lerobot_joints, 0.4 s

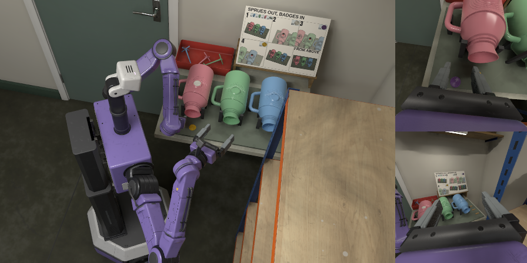R joints 150 97 87 138 90 56 -3, 381 -216 481, 81 59 -7, 59 -78 20, 94. L joints 122 17 65 135 46 131 120, 336 146 103, 38 61 -70, 85 -53 0, 49. Torso joints 638. Base. Camera -5 -954 1777, 20 50 -84, 95 -32 4
{"right_j1.pos": 150.1, "right_j2.pos": 96.8, "right_j3.pos": 87.2, "right_j4.pos": 138.4, "right_j5.pos": 89.7, "right_j6.pos": 56.1, "right_j7.pos": -2.8, "right_grip.pos": 100, "left_j1.pos": 121.9, "left_j2.pos": 17.2, "left_j3.pos": 65.1, "left_j4.pos": 135.3, "left_j5.pos": 45.8, "left_j6.pos": 130.5, "left_j7.pos": 119.9, "left_grip.pos": 53, "t1.pos": 638.4, "forward.pos": 0.0, "left.pos": 0.0, "turn_left.pos": 0.0}

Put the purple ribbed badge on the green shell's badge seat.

{"right_j1.pos": 150.1, "right_j2.pos": 96.9, "right_j3.pos": 87.2, "right_j4.pos": 138.5, "right_j5.pos": 89.8, "right_j6.pos": 56.0, "right_j7.pos": -2.9, "right_grip.pos": 100, "left_j1.pos": 113.9, "left_j2.pos": 12.4, "left_j3.pos": 62.2, "left_j4.pos": 132.6, "left_j5.pos": 42.3, "left_j6.pos": 129.8, "left_j7.pos": 127.8, "left_grip.pos": 53, "t1.pos": 638.5, "forward.pos": 0.0, "left.pos": 0.0, "turn_left.pos": 0.0}
